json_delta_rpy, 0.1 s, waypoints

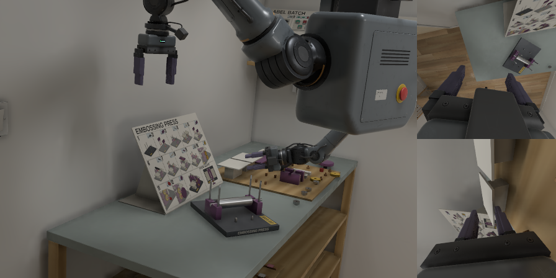R 632 -316 929, 73 63 -26, -20 -17 -97, 38. L 432 315 1300, 0 0 -100, 0 -100 0, 94. Base. Camera -666 1095 1459, 72 -65 -23, -66 -75 8

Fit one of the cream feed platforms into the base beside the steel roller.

{"right": {"position": {"x": 14.1, "y": 12.5, "z": -5.0}, "rotation": {"roll": 0.0, "pitch": 0.1, "yaw": 0.4}}, "left": {"position": {"x": -0.2, "y": -0.4, "z": -0.6}}, "base": {"forward": -0.1, "left": 0.1, "turn_left": 0.0}}
